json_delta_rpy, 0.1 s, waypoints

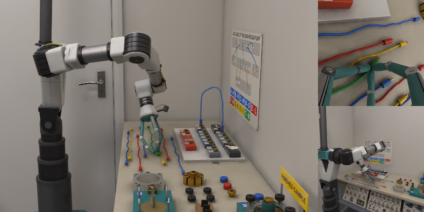R 474 -224 19, 14 -57 -81, -74 -60 29, 3, tips 0 -8 199, 8 4 198, -6 4 200. Base. Camera 351 -1933 583, 8 97 -21, 100 -8 0

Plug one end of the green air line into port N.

{"arm": {"position": {"x": -19.9, "y": -0.9, "z": 34.7}, "rotation": {"roll": 0.1, "pitch": 0.1, "yaw": -0.2}, "grip": 0.00, "thumb": {"thumb_x": 0.0, "thumb_y": 6.2, "thumb_z": -2.0}, "index": {"index_x": -6.2, "index_y": -2.6, "index_z": -2.0}, "middle": {"middle_x": 9.0, "middle_y": -5.4, "middle_z": -3.8}}, "base": {"forward": 0.1, "left": 0.4, "turn_left": 0.0}}
